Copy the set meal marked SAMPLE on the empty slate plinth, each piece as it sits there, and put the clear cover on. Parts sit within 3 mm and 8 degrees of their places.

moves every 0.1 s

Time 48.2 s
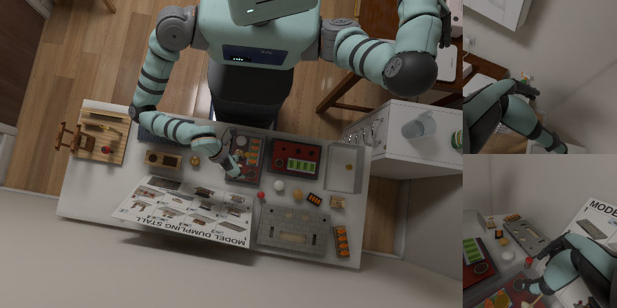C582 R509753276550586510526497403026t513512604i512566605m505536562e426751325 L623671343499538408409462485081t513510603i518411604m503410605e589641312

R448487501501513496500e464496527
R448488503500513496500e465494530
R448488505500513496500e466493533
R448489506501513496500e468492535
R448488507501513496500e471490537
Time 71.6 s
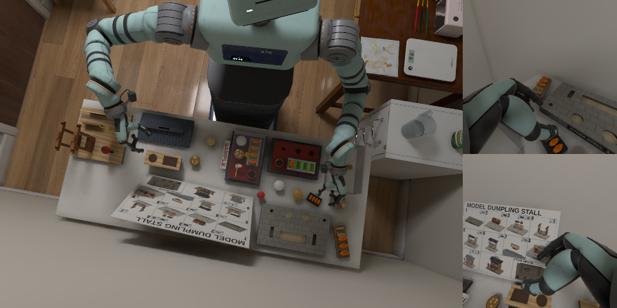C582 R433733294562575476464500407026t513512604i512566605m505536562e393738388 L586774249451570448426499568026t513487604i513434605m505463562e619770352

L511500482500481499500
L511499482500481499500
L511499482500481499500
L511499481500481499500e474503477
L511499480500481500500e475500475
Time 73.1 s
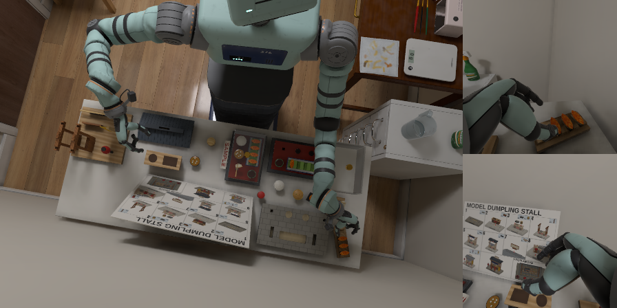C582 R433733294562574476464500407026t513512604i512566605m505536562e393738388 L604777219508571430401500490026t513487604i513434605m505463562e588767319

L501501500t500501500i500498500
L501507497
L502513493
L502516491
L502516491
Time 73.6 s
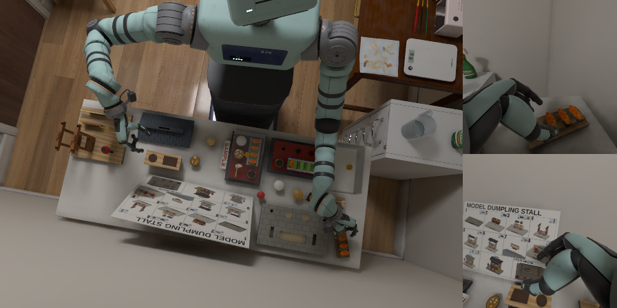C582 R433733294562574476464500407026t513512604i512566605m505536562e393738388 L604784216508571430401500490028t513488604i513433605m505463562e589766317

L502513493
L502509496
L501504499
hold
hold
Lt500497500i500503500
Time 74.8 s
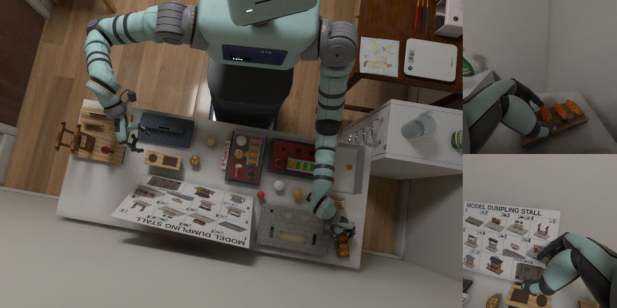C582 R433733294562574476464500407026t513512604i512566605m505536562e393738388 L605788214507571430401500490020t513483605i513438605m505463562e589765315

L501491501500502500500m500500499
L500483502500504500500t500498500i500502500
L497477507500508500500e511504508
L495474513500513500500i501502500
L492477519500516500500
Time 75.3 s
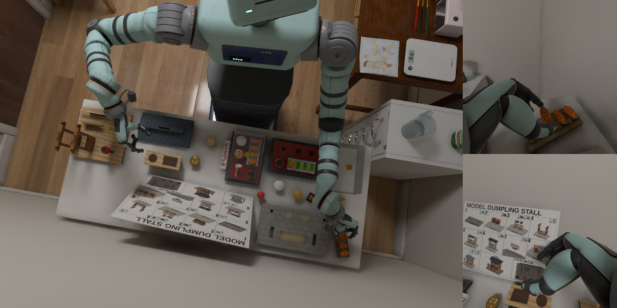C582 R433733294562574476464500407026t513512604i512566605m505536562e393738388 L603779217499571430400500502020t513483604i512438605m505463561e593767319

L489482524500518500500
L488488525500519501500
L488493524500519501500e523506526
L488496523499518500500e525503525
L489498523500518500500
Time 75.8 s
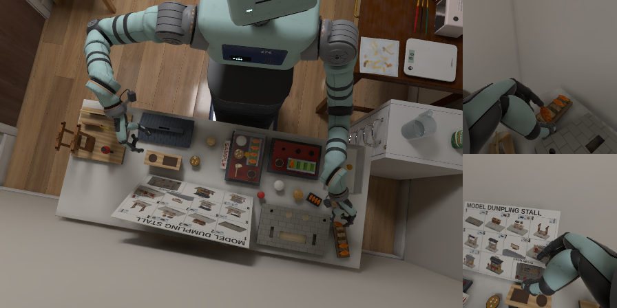C582 R433733294562574476464500407026t513512604i512566605m505536562e393738388 L596773229475571434406501535020t513483604i513438605m505463561e604771333

L489499523500519501500
L489499522500519501500
L489499522500519501500
L489499522500519500500t501499500
L489499521500519500500e528488517
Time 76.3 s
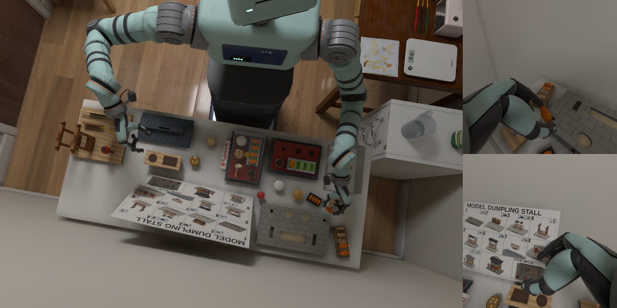C582 R433733294562574476464500407026t513512604i512566605m505536562e393738388 L589773242454571446424501565020t513483604i513438605m505463561e617770346

L489500521501519501500e529485516
L490499521501518501500e527484515
L490498521500518501500
L489499521500519501500
L488499521500519501500
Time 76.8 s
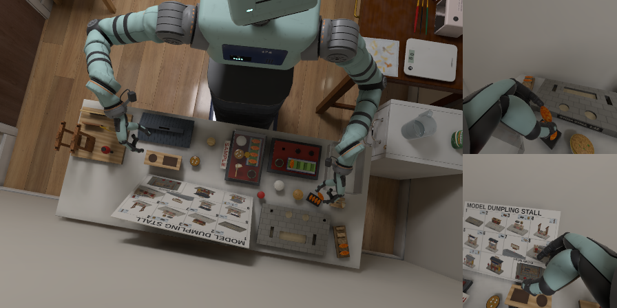C582 R433733294562574476464500407026t513512604i512566605m505536562e393738388 L582773254439571465451500587020t513483604i513438605m505463561e630761354

L489499521500519500500
L489499522500519500500
L487499522500518501500
L487500523501518501500
L486500525501519501500
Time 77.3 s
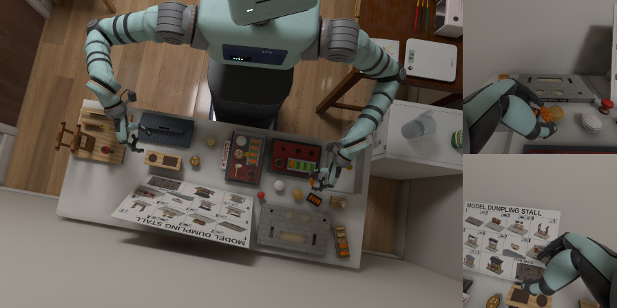C582 R433733294562574476464500407026t513512604i512566605m505536562e393738388 L574773266430571488484500599020t513483604i513438605m505463561e641750357

L485502526500519500500
L485505526500518500500
L486508524500516501500
L490511517500512501500
L495512510500508500500
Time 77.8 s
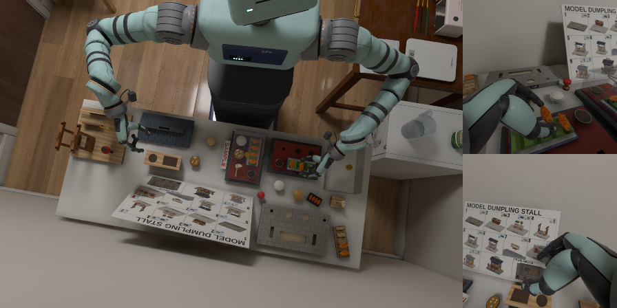C582 R433733294562574476464500407026t513512604i512566605m505536562e393738388 L567778279430571509514501599020t513483604i513438605m505463561e646742356

L498507505
hold
hold
L500499500
hold
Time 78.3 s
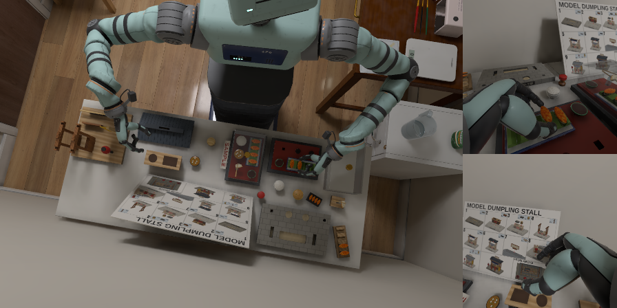C582 R433733294562575476464500407026t513512604i512566605m505536562e393738388 L566780280430571512517500599020t513483604i513438605m505463561e646742356

L500500502
L500501503499500501500
L500502502
L500502501
L500502501
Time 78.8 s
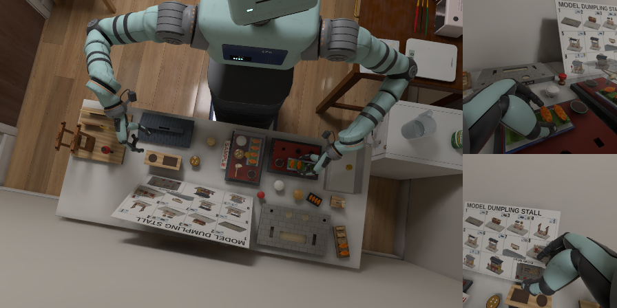C582 R433733294562574476464500407026t513512604i512566605m505536562e393738388 L566781281430570511517501599020t513483604i513438605m505463561e645743357

L500501501
L500501501
L500502501
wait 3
Lt500499500i500501500
Lt499500500i500501500
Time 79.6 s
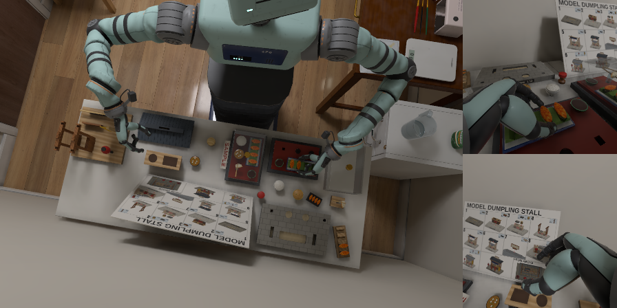C582 R433733294562574476464500407026t513512604i512566605m505536562e393738388 L566782281430570511517501599020t513483604i513438605m505463561e645744357

Lt500501500i500499500
Lt500502500i500498500
Lt500503500i500497500
Li500497500
Lt500502500m500500501
hold
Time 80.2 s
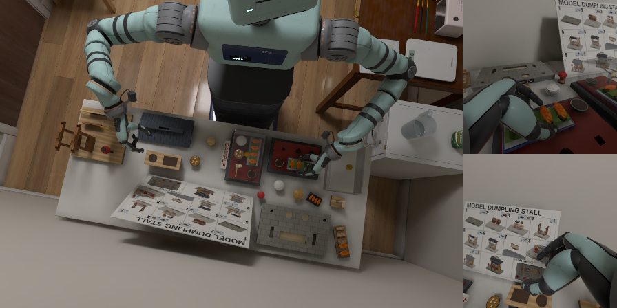C582 R433733294562574476464500407026t513512604i512566605m505536562e393738388 L566783281430570511517501599025t513486604i513435605m505463561e645744357

L503494500
L507486500
L512483495500495500500
L516484486501489500500
L518487480501485500500
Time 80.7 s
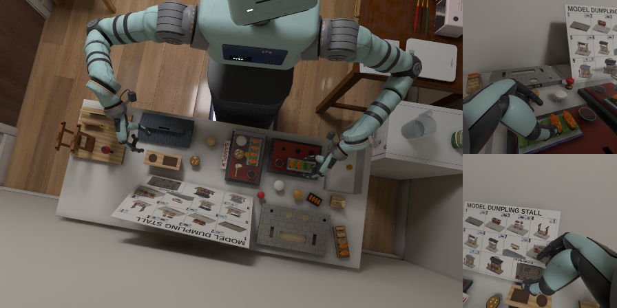C582 R433733294562574476464500407026t513512604i512566605m505536562e393738388 L571777277429570506509500600026t513487604i513434605m505463562e647740357

L517491477500483499500e492515503
L514495478500482499500
L512497479501482499500
L512498479501482499500
L512498480500482499500
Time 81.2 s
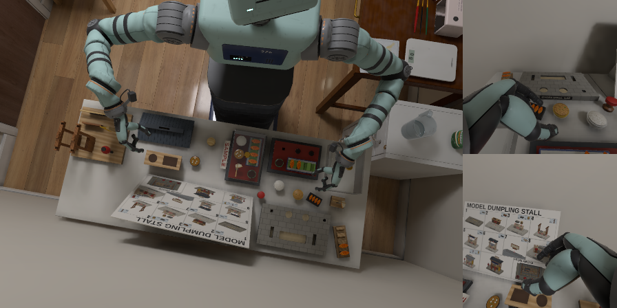C582 R433733294562574476464500407026t513512604i512566605m505536562e393738388 L579774264432571484476499597026t513487604i513434605m505463562e642749357

L511498481500482499500
L509499482501481499500
L509499482500481499500
L509499482500482499500
L509499482501482499500
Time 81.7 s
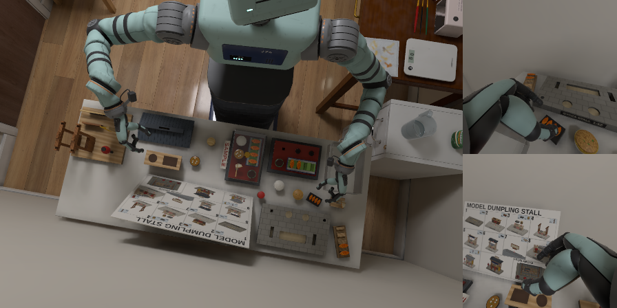C582 R433733294562575476464500407026t513512604i512566605m505536562e393738388 L585774253441572463445498583026t513487604i513434605m505463562e631760353

L509499483501482498500
L508499483501483498500
L508499482500482499500
L508499482500482499500
L508499482501482499500
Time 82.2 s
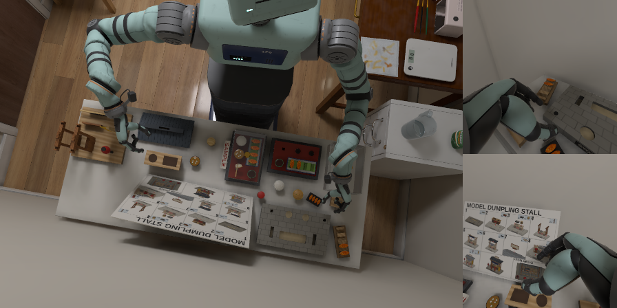C582 R433733294562575476464500407026t513512604i512566605m505536562e393738388 L590774242458574447421498561026t513487604i513434605m505463562e618768344

L509499481501482499500
L509499481501482498500e477503476
L509499480501482498500
L509499480501482499500
L509499479501482499500
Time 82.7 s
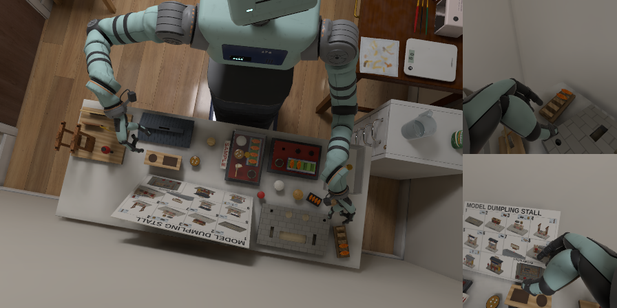C582 R433733294562575476464500407026t513512604i512566605m505536562e393738388 L596774230478575438405498531026t513487604i513434605m505463562e604770331

L510499478500482499500
L510500476500483499500
L511501475501483498500
L511503475501484499500e484482468
L509506477501486499500e488481471
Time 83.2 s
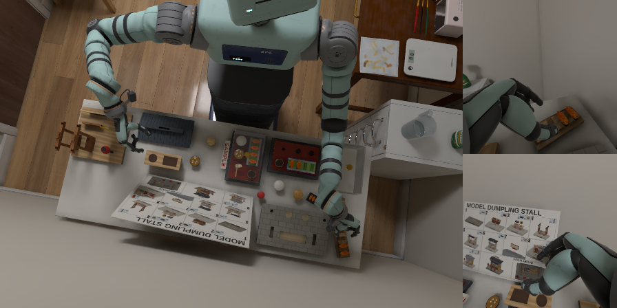C582 R433733294562574476464500407026t513512604i512566605m505536562e393738388 L602775218498576435400499502026t513487604i513434605m505463562e593763315

L506505484500490499500
L503501494
hold
hold
hold
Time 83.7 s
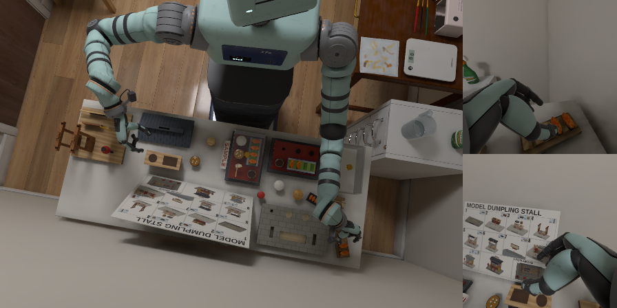C582 R433733294562574476464500407026t513512604i512566605m505536562e393738388 L605777212506576436401500490026t513487604i513434605m505463562e591760310

L501507497t500502500i500499500
L501515493
L501517492501500500500
L501516492
L502512494
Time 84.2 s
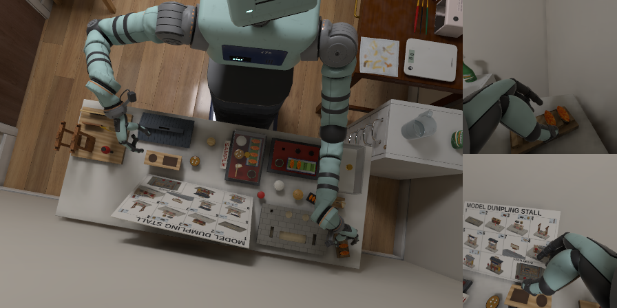C582 R433733294562574476464500407026t513512604i512566605m505536562e393738388 L605785208507577437401500490028t513489604i513433605m505463562e590758307

L501508497
L501503499
hold
hold
L500499501
Lt500497500i500503500
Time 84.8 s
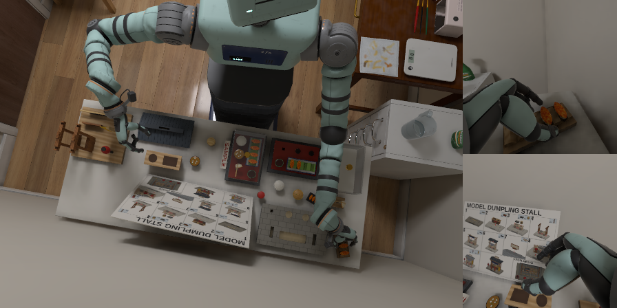C582 R433733294562574476464500407026t513512604i512566605m505536562e393738388 L605788207507577437401500490028t513489604i513433605m505463562e590757306

Lt500494500i500505500
Li500505500
Lt500495500i500505500
Lt500496500i500505500
Lt499500500i500502500
L501497501m500500499
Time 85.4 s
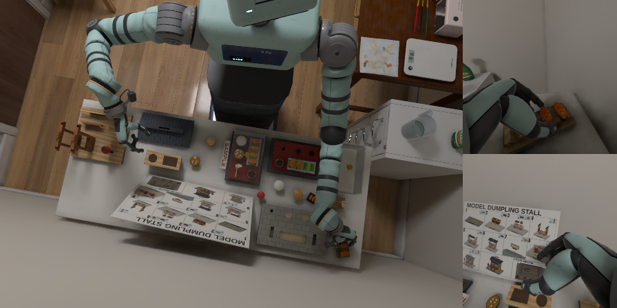C582 R433733294562574476464500407026t513512604i512566605m505536562e393738388 L605788207507577437401500490020t513484605i513439606m505463562e590757306

L501491501500501500500
L500484503500503500500t500499500
L498477508499508500500t501497500i500502500
L496473514499513500500e518511517
L493477521500516500500
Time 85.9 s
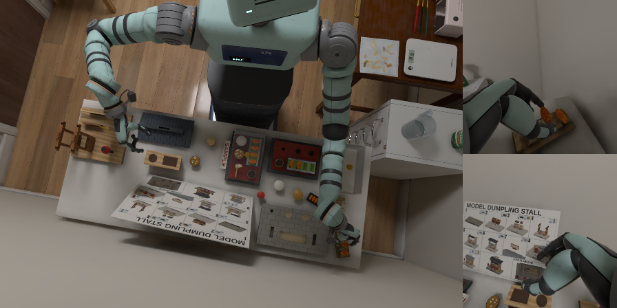C582 R433733294562574476464500407026t513512604i512566605m505536562e393738388 L604778210499577436400500501021t513484605i513439606m505463561e595760311

L491483526500518500500i500502499
L490489527500519500500
L490493526500519500500
L490496526500518501500e524506526
L491498525500518501500
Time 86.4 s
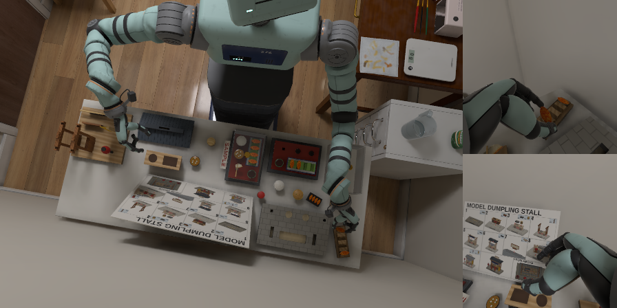C582 R433733294562574476464500407026t513512604i512566605m505536562e393738388 L597773224478577440406501535020t513484605i513439605m505463561e606767326

L491499525501519500500
L491499524501519500500
L491499523500519501500
L491499523500519501500
L491499523500519501500
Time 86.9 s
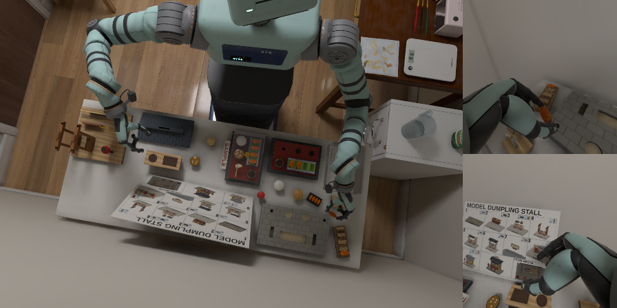C582 R433733294562574476464500407026t513512604i512566605m505536562e393738388 L591773238459577451424501565020t513484605i513439605m505463561e619766339

L491499523500518501500e526488519
L491499523500518501500
L491499523501519500500
L490499523501519500500
L490499523500519501500
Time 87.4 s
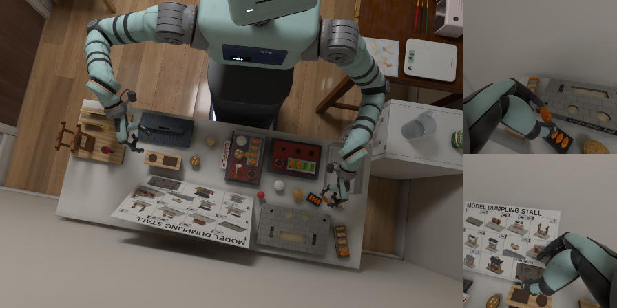C582 R433733294562574476464500407026t513512604i512566605m505536562e393738388 L586773250445577468451501587020t513484605i513439605m505463561e632759349

L490499523500519501500
L490499524500519501500
L490499525501519501500
L489500525501518501500
L488501526500518500500
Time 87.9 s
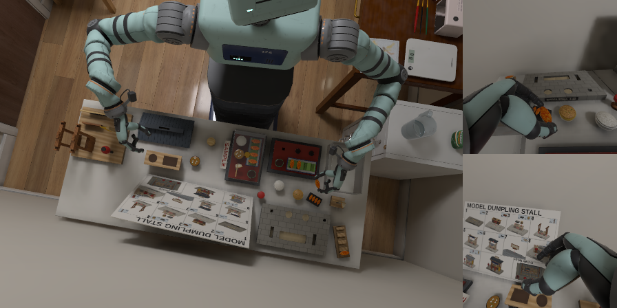C582 R433733294562574476464500407026t513512604i512566605m505536562e393738388 L579773264437577489484500599020t513484605i513439605m505463561e641749355

L487502528500519500500
L487505529501518501500
L488509527501516501500
L492512519500512501500
L496512510500508500500
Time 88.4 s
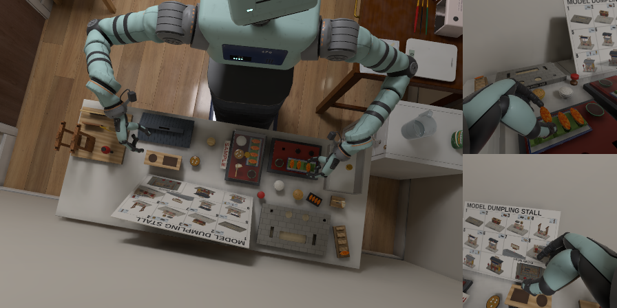C582 R433733294562574476464500407026t513512604i512566605m505536562e393738388 L573777278437577508514501599020t513484605i513439605m505463561e646743359

L498507504
L500502502
hold
hold
L500499501501501501500
